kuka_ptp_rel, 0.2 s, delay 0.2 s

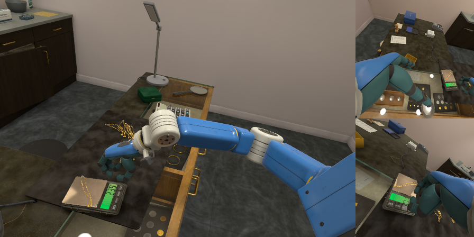R joints 26 68 -15 108 57 -70 43, 595 -341 85, 6 16 -99, 99 -14 3, 4, tips 17 33 107, 18 61 108, 6 44 75. L joints 68 45 -32 111 71 -89 112, 559 0 278, -4 -76 -64, -86 -30 42, 96, tips 15 12 123, 21 -106 124, 4 -106 125. Torso joints 606. Camera 393 106 611, 10 -84 -53, -97 -20 13

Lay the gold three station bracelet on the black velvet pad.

R: PTP_REL {A1 2.92, A2 -0.87, A3 -4.46, A4 -1.35, A5 0.37, A6 1.88, A7 -5.05}
